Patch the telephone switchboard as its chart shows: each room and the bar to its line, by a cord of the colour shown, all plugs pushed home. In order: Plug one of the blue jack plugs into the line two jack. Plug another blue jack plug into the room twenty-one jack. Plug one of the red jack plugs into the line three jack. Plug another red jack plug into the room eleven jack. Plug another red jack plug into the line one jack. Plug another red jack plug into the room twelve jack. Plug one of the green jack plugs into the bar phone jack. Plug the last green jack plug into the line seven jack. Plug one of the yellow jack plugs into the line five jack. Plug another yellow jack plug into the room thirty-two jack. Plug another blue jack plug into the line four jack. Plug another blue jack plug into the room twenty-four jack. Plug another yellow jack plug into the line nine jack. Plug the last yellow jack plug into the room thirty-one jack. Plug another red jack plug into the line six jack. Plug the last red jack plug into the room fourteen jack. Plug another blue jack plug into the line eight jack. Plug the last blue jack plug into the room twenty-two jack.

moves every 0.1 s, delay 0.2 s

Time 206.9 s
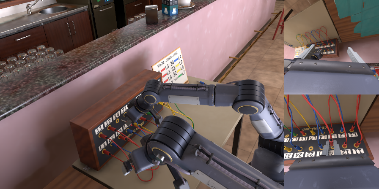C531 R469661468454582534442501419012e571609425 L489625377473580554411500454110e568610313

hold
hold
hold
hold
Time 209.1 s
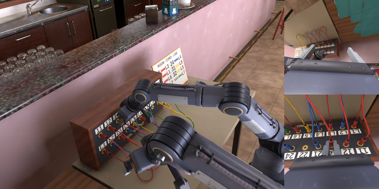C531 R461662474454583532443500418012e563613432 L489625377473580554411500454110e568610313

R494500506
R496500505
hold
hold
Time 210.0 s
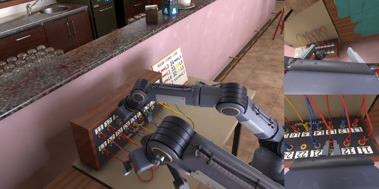C531 R459662475453582533443500418012e561614432 L489625377473580554411500454110e568610313

R501499501500500500500
hold
hold
hold
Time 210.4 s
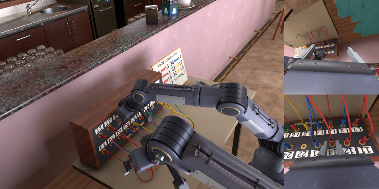C531 R459662476453582533443500418026e562614432 L489625377473580554411500454110e568610313

hold
R507491496e505497493
R514484491
R523479485
R531480486501501501500
R538485503501502501500
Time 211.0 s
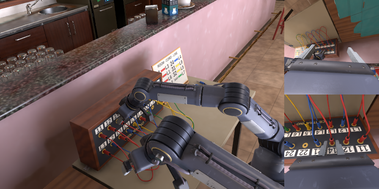C531 R462659474453582533443500418026e564613430 L489625377473580554411500454110e568610313

R542492524501503501500
R540498540502503501500
R537499544502503502500
R536499545e520487515
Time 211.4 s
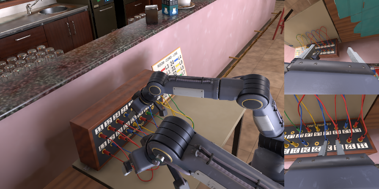C531 R476654475452581535441500419026e577604428 L489625377473580554411501454110e568610313

R536499547501502501500e519489517
R536499547502503501500
R537499547502503502500
R536499545502502502500
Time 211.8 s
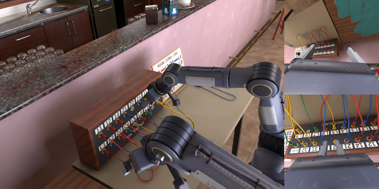C531 R490653494452579538439500421026e586598434 L489625377473580554411501454110e568610313

R536499545502503501500
R535499545501503501500
R535499546501502502500
R536500547502502502500
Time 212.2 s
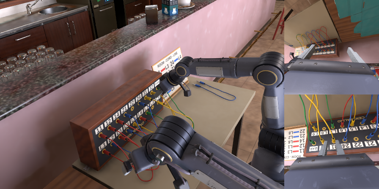C531 R504653514451577542436501424026e595594444 L489625377473580554411500454110e568610313

R537501546502503501500
R535504544502503501500
R535507544502503502500
R535511544e511502523
